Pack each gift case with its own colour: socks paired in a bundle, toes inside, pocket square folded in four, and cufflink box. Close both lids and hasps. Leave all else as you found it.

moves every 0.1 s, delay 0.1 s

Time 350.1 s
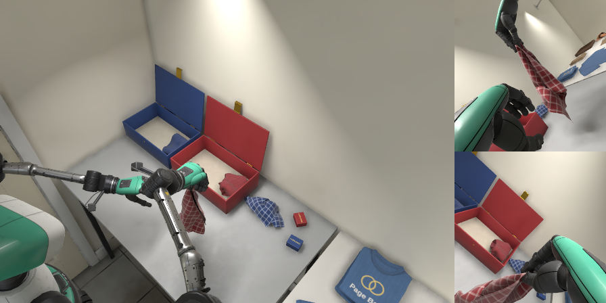C547 R471717418512598517555479581000t515541625i522549625m504548626r487547622l473549609e484688311 L431759432565576495424565506040t515481624i521425626m504425626r488425621l472423609e301717437

hold
hold
hold
hold
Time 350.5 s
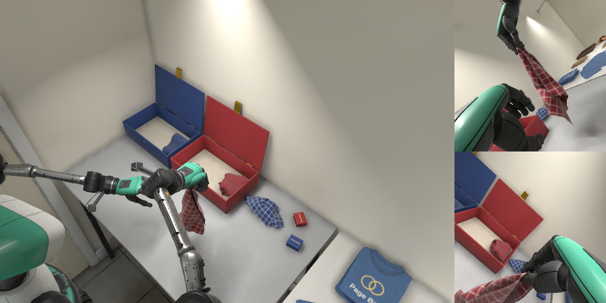C547 R471717418512598517555479581000t515541625i522549625m504548626r487547622l473549609e484688311 L431759432567574495426567506040t515481624i521425626m504425626r488425621l472423609e300719437

R500471500
R501442501e490478506
R504423505e484469512
R506438508
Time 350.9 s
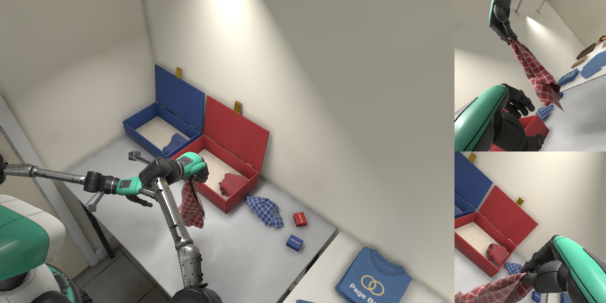C547 R472702418512598517555479581000t515541625i522549625m504548626r487547622l473549609e482684312 L431759432567574495426567506040t515481624i521425626m504425626r488425621l472423609e300719437

R499506500
R491578489e516527484
R496547493e509515491
R508451507500500500500e488480510
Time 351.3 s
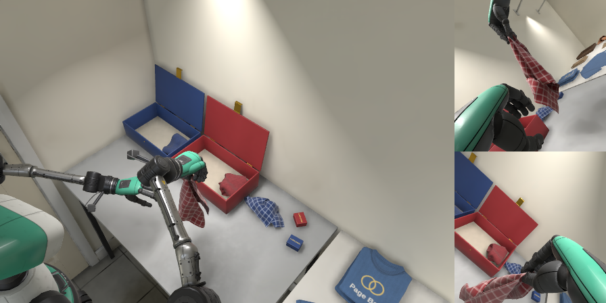C547 R470711417512598516555480581000t515541625i522549625m504548626r487547622l473549609e482683312 L431759432567574495426567506040t515481624i521425626m504425626r488425621l472423609e300719437

R505443508e488479511
R491531495e507512493
R489587487e518532483
R498557493500500501500
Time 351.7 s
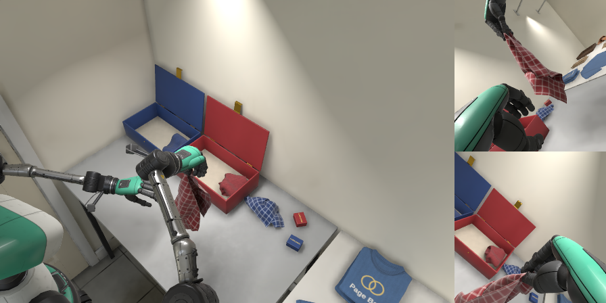C547 R470707418513598516555479581000t515541625i522549625m504548626r487547622l473549609e481681313 L431759432567574495426567506040t515481624i521425626m504425626r488425621l472423609e300719437

R504511502
R502495504
hold
hold
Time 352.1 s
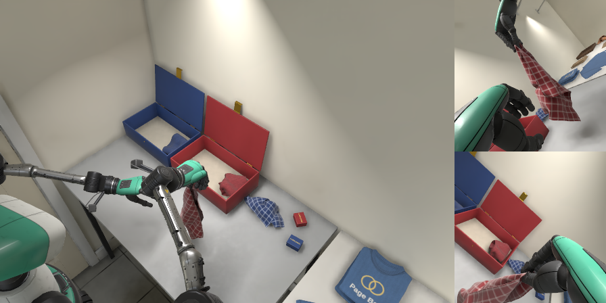C547 R471714418512598517555479581000t515541625i522549625m504548626r487547622l473549609e483686311 L431759432567574495426567506040t515481624i521425626m504425626r488425621l472423609e300719437

hold
hold
hold
hold
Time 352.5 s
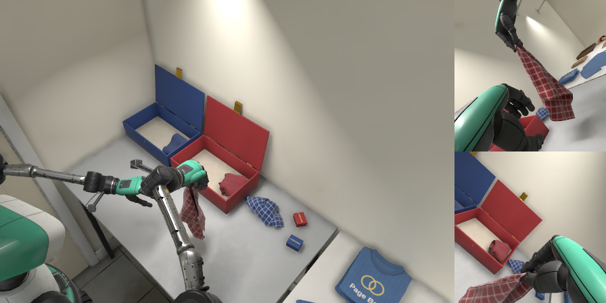C547 R471714418512598517555480581000t515541625i522549625m504548626r487547622l473549609e483686311 L431759432567574495426567506040t515481624i521425626m504425626r488425621l472423609e300719437

hold
hold
hold
hold
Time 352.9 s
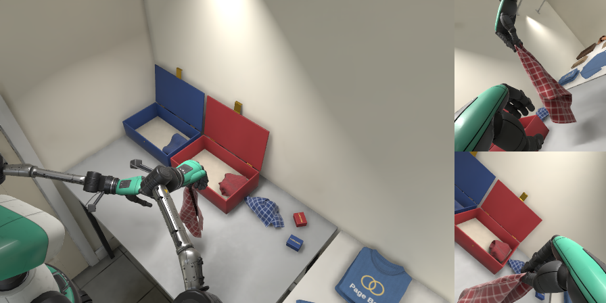C547 R471714418512598517555480581000t515541625i522549625m504548626r487547622l473549609e483686311 L431759432567574495426567506040t515481624i521425626m504425626r488425621l472423609e300719437

hold
hold
hold
hold
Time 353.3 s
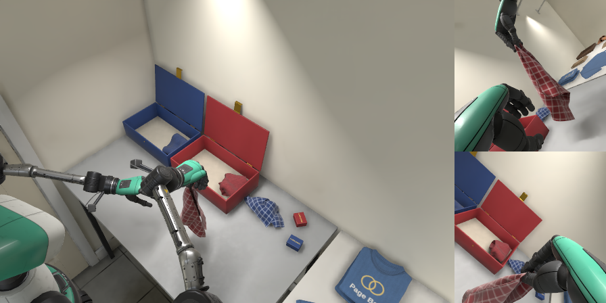C547 R471714418512598517555480581000t515541625i522549625m504548626r487547622l473549609e483686311 L431759432567574495426567506040t515481624i521425626m504425626r488425621l472423609e300719437

hold
hold
hold
hold
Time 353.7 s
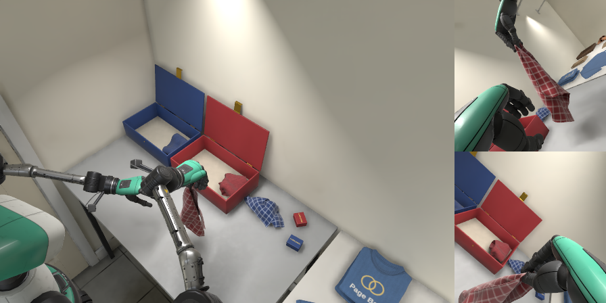C547 R471714418512598517555480581000t515541625i522549625m504548626r487547622l473549609e483686311 L431759432567574495426567506040t515481624i521425626m504425626r488425621l472423609e300719437

hold
hold
hold
hold
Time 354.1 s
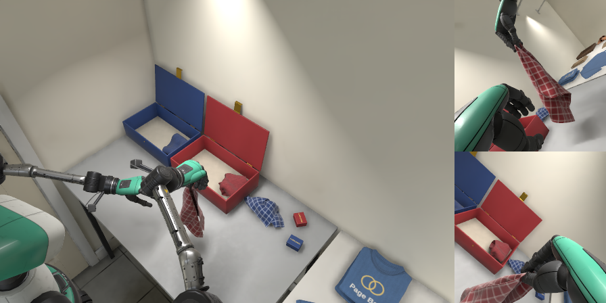C547 R471714418512598517555480581000t515541625i522549625m504548626r487547622l473549609e483686311 L431759432567574495426567506040t515481624i521425626m504425626r488425621l472423609e300719437

hold
hold
hold
hold
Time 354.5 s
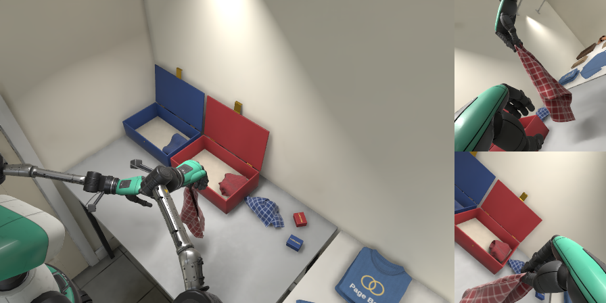C547 R471714418512598517555480581000t515541625i522549625m504548626r487547622l473549609e483686311 L431759432567574495426567506040t515481624i521425626m504425626r488425621l472423609e300719437

hold
hold
hold
hold
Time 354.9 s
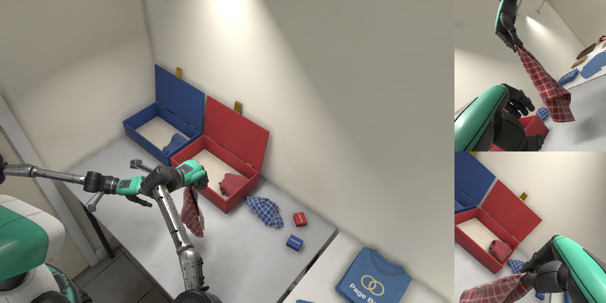C547 R471714418512598517555480581000t515541625i522549625m504548626r487547622l473549609e483686311 L431759432567574495426567506040t515481624i521425626m504425626r488425621l472423609e300719437

hold
hold
hold
hold
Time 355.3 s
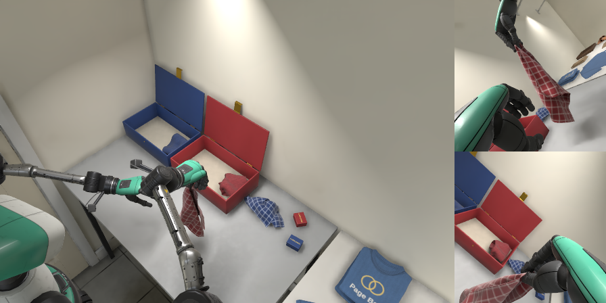C547 R471714418512598517555480581000t515541625i522549625m504548626r487547622l473549609e483686311 L431759432567574495426567506040t515481624i521425626m504425626r488425621l472423609e300719437

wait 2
R500500500500499500500 L501500500499500500500t500498500i500502500m500502500r500501501l500502500
R501499500 L501499500497500500500t500496499i500503499m500502499r500502501
R501499500500498500500 L502499499496499500500t500498500i500502500m500502500
R501499500500497500500 L502499499496499500500
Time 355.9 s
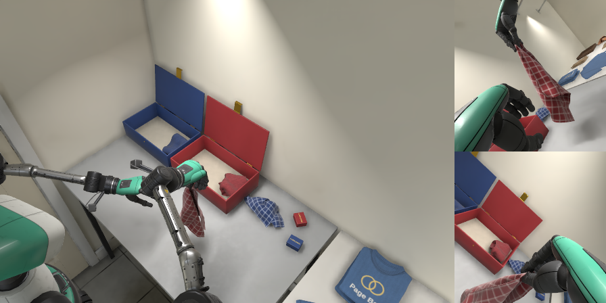C547 R471714418512598517555480581000t515541625i522549625m504548626r487547622l473549609e483687311 L432759432567574494426567505037t515479624i521427625m504427625r488426622l472424609e301719437

R501500500500497500500 L502499499496499501500
R501499501500497500500 L502498500496499501500
R501499501500497500500 L503499500495499501500
R501499501500496500500 L503499500494499500500
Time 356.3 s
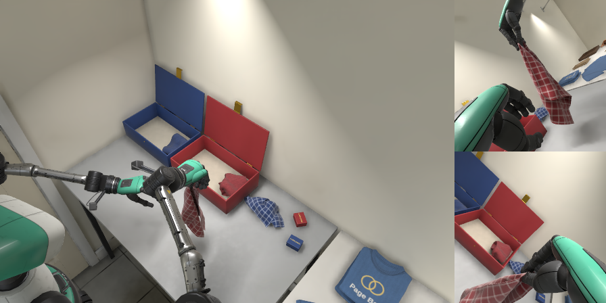C547 R472714418511598517551479583000t515541625i522549625m504548626r487547622l473549609e484687310 L432759432566574490425566500036t515479624i521428626m504428626r488427622l472425609e301719437

R501500500500496500500 L503498500494499500500
R501500500500496500500 L503498500494499500500
R501499500500496500500 L503498500493499501500
R502499501500496500500 L503499500493499501500
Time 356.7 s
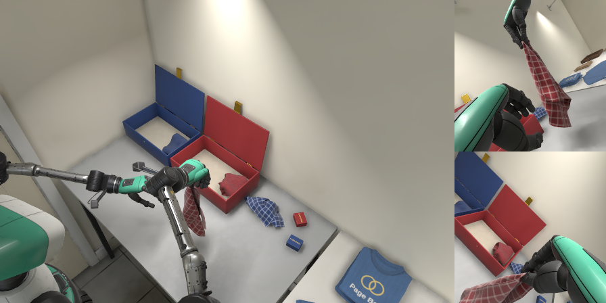C547 R472714418510598518547480586000t515541625i522549625m504548626r487547622l473549609e484688309 L434758432566574485425566493036t515479624i521428626m504428626r488427622l472425609e303719438

R502499501500496501500 L504499500493498501500
R502499501500495501500 L504499500492498501500
R502499501501495500500 L504498500492498501500
R502499501501495500500 L504497500492499500500
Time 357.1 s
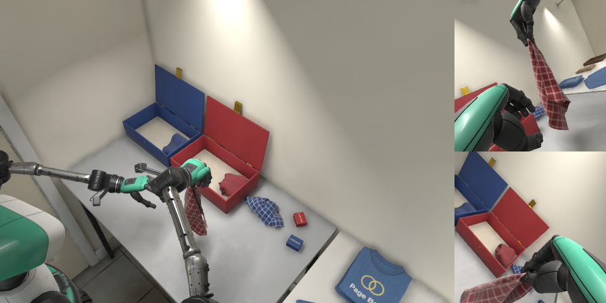C547 R473714419509598518542480589000t515541625i522549625m504548626r487547622l473549609e485689308 L435758431565573479424563485036t515479624i521428626m504428626r488427622l472425609e304719439

R502499501500495500500 L504499499492499500500
R502498501500494500500 L504498500492498501500
R502499501500494500500 L504498500491498501500
R502499501500494500500 L504498500491498501500
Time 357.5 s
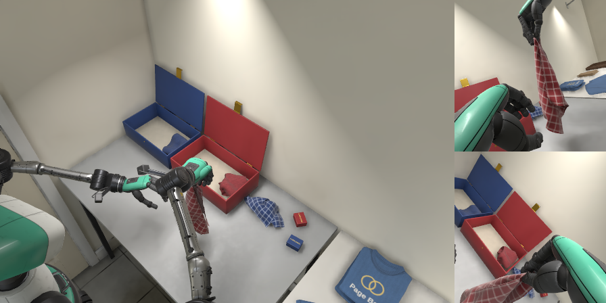C547 R474713419508598519535479591000t514541625i522549625m504548626r487547622l473549609e485690308 L437757431565570472424561476036t515479624i521428626m504428626r488427622l472425609e306718439

R502499501500494500500 L505498500491498501500
R502499501500494500500 L505499500491498501500
R502499501500494500500 L505498500491498500500
R502499501500494500500 L504498500491498500500
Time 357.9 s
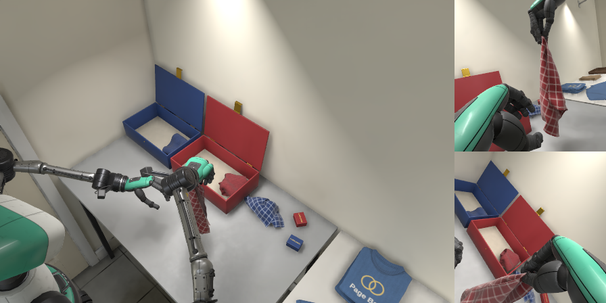C547 R474713420506598520527479594000t514541625i522549625m504548626r487547622l473549609e486692307 L439756431565567465424556466036t515479624i521428626m504428626r488427622l472425609e308718440

R502499501500494500500 L504498500490498501500
R502499501500494500500 L505499500490498501500
R502499501500494500500e500500499 L505499499491498501500
R502499501501494501500 L505499499491498501500
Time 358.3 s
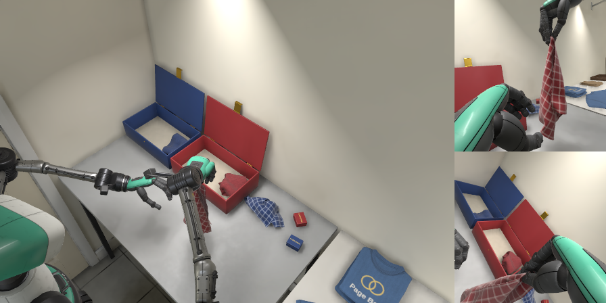C547 R475713420505598520519480596000t514541625i522549625m504548626r487547622l473549609e486693307 L441756431566562458425550457036t515479624i521428626m504428626r488427622l472425609e310719441

R502498501501494500500 L504498500491498501500
R502499501500494500500 L504498500490498501500
R502499501500494500500 L505498500490498501500
R502499501500494500500 L505498500490498501500
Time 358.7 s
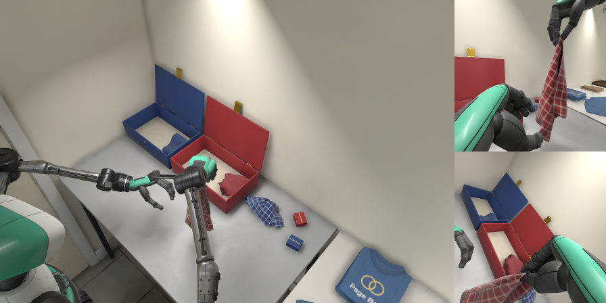C547 R476713421503598521511479597000t514541625i522549625m504548626r487547622l473549609e486693307 L443755430566558452426543449036t515479624i521428626m504428626r488427622l472425609e311720441

R503499501500494500500 L505499500491498501500
R502499501500494500500 L504499500491498501500
R502499501500494500500 L504499499491498500500
R502499501500495500500 L504498499491498500500
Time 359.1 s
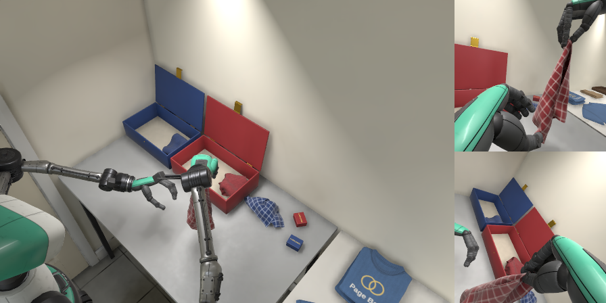C547 R477712421501598521503479598000t514541625i522549625m504548626r487547622l473549609e487695307 L445754430567552446426534442036t515479624i521428626m504428626r488427622l472425609e313720442

R502499501500495500500 L504499499491499501500
R502499501500495500500 L504498500492499501500
R502499501500494501500 L504498500492498501500
R502499501500494500500 L504499500492498501500
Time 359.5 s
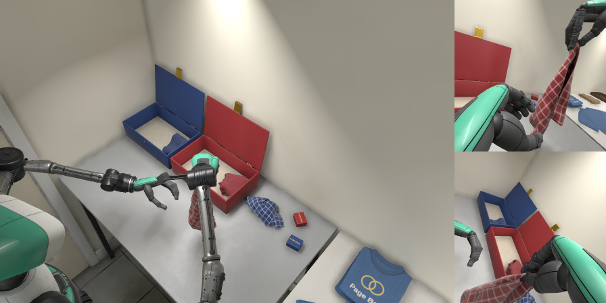C547 R478712422499598521496479598000t514541625i522549625m504548626r487547622l473549609e487696308 L447754430568545442427526436036t515479624i521428626m504428626r488427622l472425609e315720442

R501499501500495500500 L504499500492498501500
R501499501500495500500 L504498500492499500500
R502499501500495500500 L503500499492499501500
R502499501500495500500 L503498500493498500500
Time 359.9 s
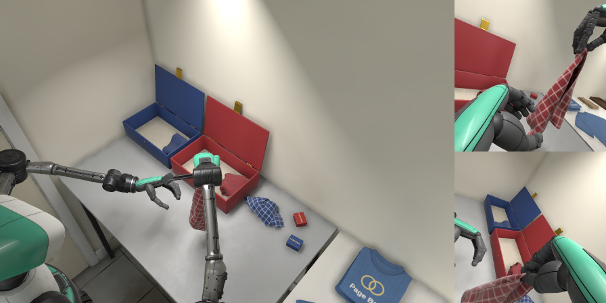C547 R478712422498598521488479597000t514541625i522549625m504548626r487547622l473549609e487697310 L448753429569539439429518432036t515479624i521428626m504428626r488427622l472425609e316722442

R501499501500496500500 L503499499493498501500
R501499501500496500500 L503500500494498501500
R501499501500496500500 L503498500494499500500
R502499500500497500500 L503499500494499500500
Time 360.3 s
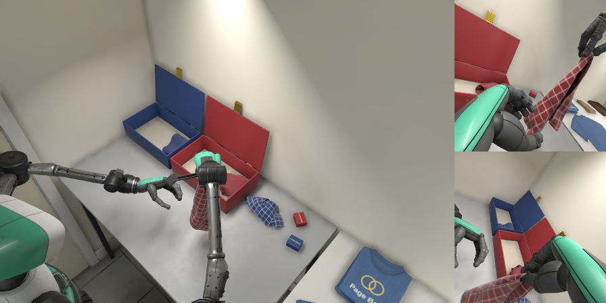C547 R479712423496598520482479596000t514541625i522549625m504548626r487547622l473549609e487698311 L450753429569534437430510429036t515479624i521428626m504428626r488427622l472425609e317725442

R501499500500497500500 L503499499495499500500
R501499500500497500500 L502499499495499501500
R501500501500497500500 L501499500495499501500
R500499501500497500500 L502499500496499500500
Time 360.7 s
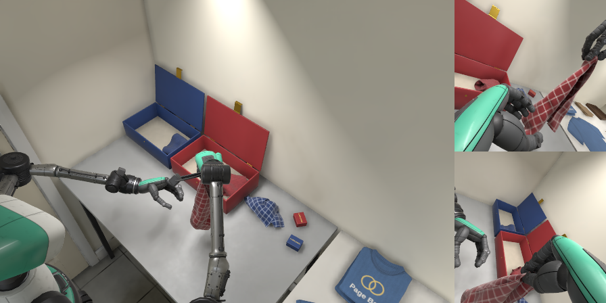C547 R480711423495598520478479595000t514541625i522549625m504548626r487547622l473549609e486698312 L451752429570529435431505428036t515479624i521428626m504428626r488427622l472425609e318726442

L502499500497499500500
R501499500500498500500 L502500500497499500500
hold
L500500500
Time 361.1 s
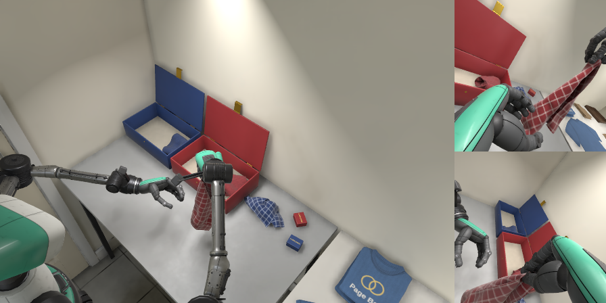C547 R480711423495598520475479595000t514541625i522549625m504548626r487547622l473549609e486699313 L452752429571526434432501427036t515479624i521428626m504428626r488427622l472425609e318728442

hold
hold
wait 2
L500499494
L498499494499497500500e493538486
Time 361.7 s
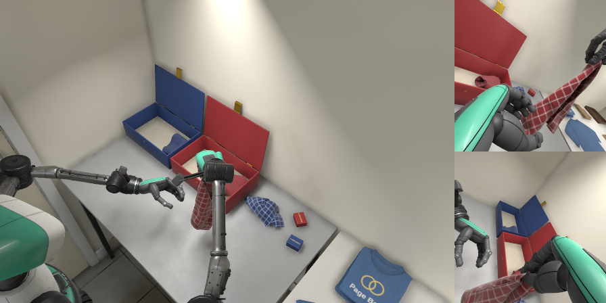C547 R480711423495598520474479594000t514541625i522549625m504548626r487547622l473549609e486699314 L452752429571526434432500426036t515479624i521428626m504428626r488427622l472425609e318728441

L497500495499495500500e492544482
L496500498499492500500e493537482
L497499494499492500500e496531483
L497500493499491500500
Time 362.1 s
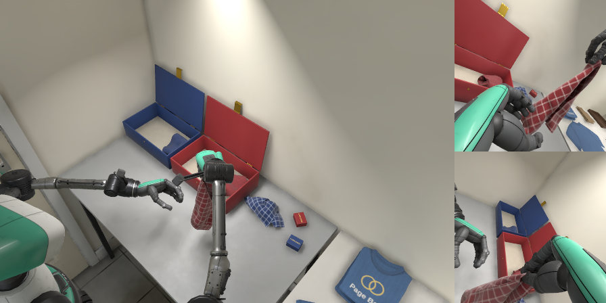C547 R480711423495598520474479594000t514541625i522549625m504548626r487547622l473549609e486699314 L451752427574525438436499423036t515479624i521428626m504428626r488427622l472425609e315742436

L498499493499491499500
L499499493499490499500
L499500491498489499500
L500500490498489499500
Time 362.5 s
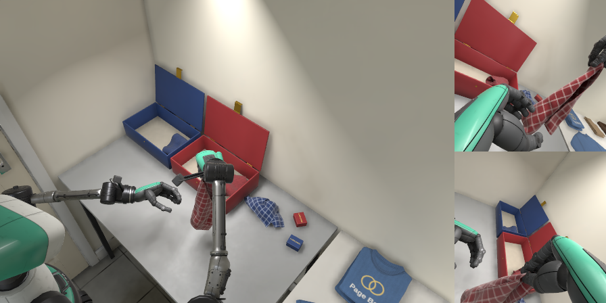C547 R480711423495598520474479594000t514541625i522549625m504548626r487547622l473549609e486699314 L451752424582524448446498416036t515479624i521428626m504428626r488427622l472425609e315755428

L501500490498489499500
L503499490499488500500
L503500490499488500500
L504499490498488500500
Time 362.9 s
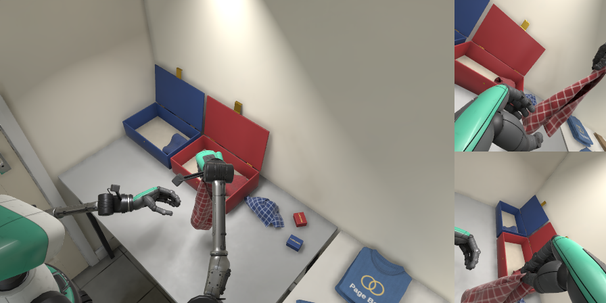C547 R480711423495598520474479594000t514541625i522549625m504548626r487547622l473549609e486699314 L451752421589523461460496408036t515479624i521428626m504428626r488427622l472425609e318767417

L505500491498488499500
L506500491498488499500
L506500491498489500500e519516474
L507499492498489500500e520513476
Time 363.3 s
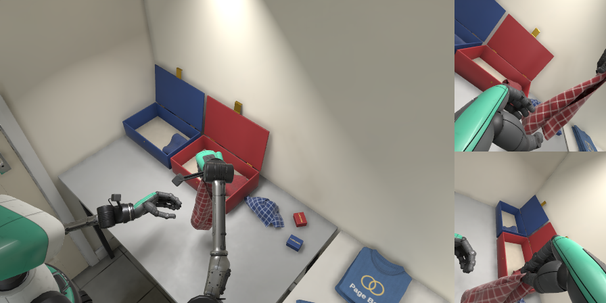C547 R480711423495598520474479594000t514541625i522549625m504548626r487547622l473549609e486699314 L453752418594522475476494403036t515479624i521428626m504428626r488427622l472425609e325776405

L507500492499489500500e520511476
L509501492499490500500e521510476
L510501493498491500500e520507482
L510501494498491499500e519504488
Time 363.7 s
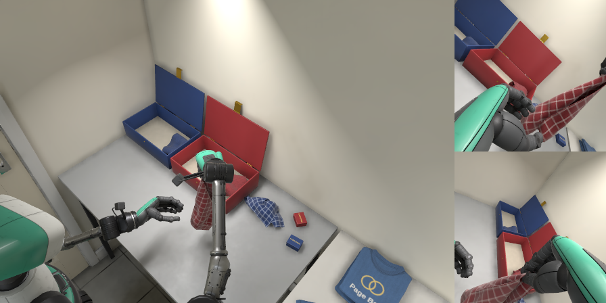C547 R480711423495598520474479594000t514541625i522549625m504548626r487547622l473549609e486699314 L456752415597522489491492401036t515479624i521428626m504428626r488427622l472425609e333781395

Re500497498 L509501495499492499500e517501493
L508501495499493500500e515500496
L507500496499494500500e513499499
L506499496499495500500e511498501
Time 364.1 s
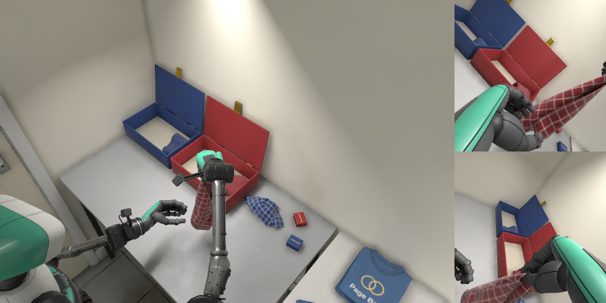C547 R480711423495598520474479594000t514541625i522549625m504548626r487547622l473549609e486698313 L460753413598521500502490400036t515479624i521428626m504428626r488427622l472425609e340782391

hold
L501500499
hold
hold
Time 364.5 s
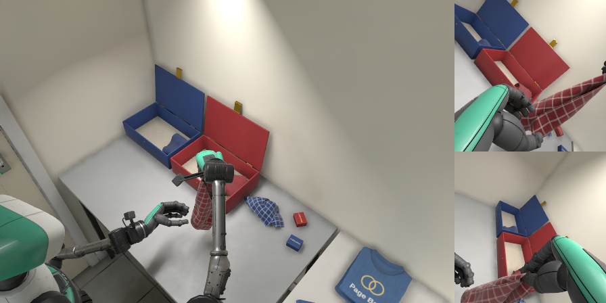C547 R480711423495598520474479594000t514541625i522549625m504548626r487547622l473549609e486698313 L462753412598521504506489401036t515479624i521428626m504428626r488427622l472425609e343781392

hold
L502500500e501499505
L504501501e502497509
L505502502e503496511
L506502502e504496511
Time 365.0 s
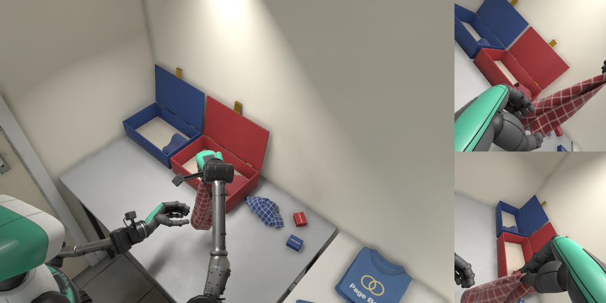C547 R480711423495598520474479594000t514541625i522549625m504548626r487547622l473549609e486698313 L463753413598521504506490401036t515479624i521428626m504428626r488427622l472425609e343781393

L507502501e505496511
L508501501e506496510
L508502501e506495510
L508502501e506495509
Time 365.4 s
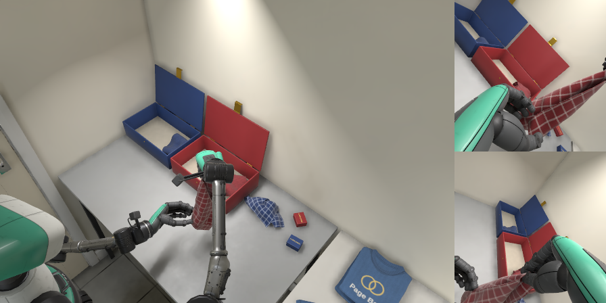C547 R480711423495598520474479594000t514541625i522549625m504548626r487547622l473549609e486698313 L466754413598521504506489401036t515479624i521428626m504428626r488427622l472425609e345779397

L508502501e506496506
L508502500
L507502499
L507501499
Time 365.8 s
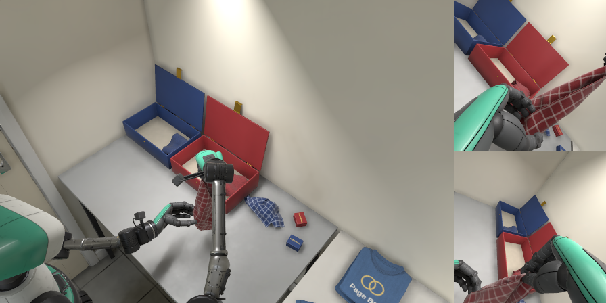C547 R480711423495598520474479594000t514541625i522549625m504548626r487547622l473549609e486698313 L469755414598521504506490401036t515479624i521428626m504428626r488427622l472425609e348778400

L505501499
L504501499
hold
hold
